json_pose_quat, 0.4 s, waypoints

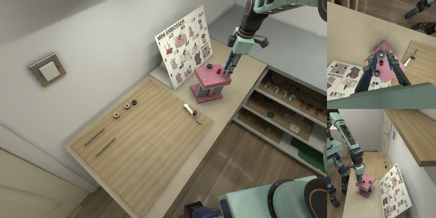R 604 -78 185, 0 0 -100, -95 31 0, 33. Base. Camera 68 356 743, 54 -14 -83, -18 -98 4
{"arm": {"position": [0.604, -0.078, 0.185], "rotation": [0.001, -0.587, 0.809, 0.001], "gripper": 0.033}, "base": [0.000, 0.000, 0.000]}

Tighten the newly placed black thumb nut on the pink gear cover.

{"arm": {"position": [0.604, -0.078, 0.198], "rotation": [0.001, -0.887, 0.461, 0.000]}}
